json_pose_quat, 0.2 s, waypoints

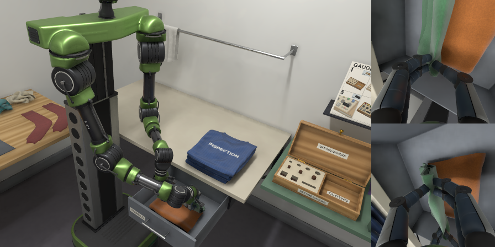R 514 68 753, 0 41 -91, -11 -91 -41, 3, tips 0 -14 144, 12 6 146, -12 6 145. L 333 68 753, -1 41 -91, 10 -91 -41, 0, tips 0 6 142, 12 -11 146, -12 -11 147. Base. Camera 968 -819 1854, -45 72 -53, 82 57 8
{"right": {"position": [0.514, 0.068, 0.753], "rotation": [0.211, -0.976, 0.052, 0.009], "gripper": 0.003, "thumb": [0.000, -0.014, 0.144], "index": [0.012, 0.006, 0.146], "middle": [-0.012, 0.006, 0.145]}, "left": {"position": [0.333, 0.068, 0.753], "rotation": [0.209, -0.977, -0.051, -0.006], "gripper": 0.000, "thumb": [0.000, 0.006, 0.142], "index": [0.012, -0.011, 0.146], "middle": [-0.012, -0.011, 0.147]}, "base": [0.000, 0.000, 0.000]}

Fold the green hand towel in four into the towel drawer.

{"right": {"position": [0.515, 0.056, 0.745], "rotation": [0.193, -0.980, 0.053, 0.008], "gripper": 0.000, "thumb": [0.000, 0.002, 0.138], "index": [0.012, -0.007, 0.140], "middle": [-0.012, -0.006, 0.140]}, "left": {"position": [0.333, 0.056, 0.744], "rotation": [0.189, -0.981, -0.051, -0.005], "thumb": [0.000, -0.006, 0.137], "index": [0.012, 0.003, 0.140], "middle": [-0.012, 0.004, 0.140]}}
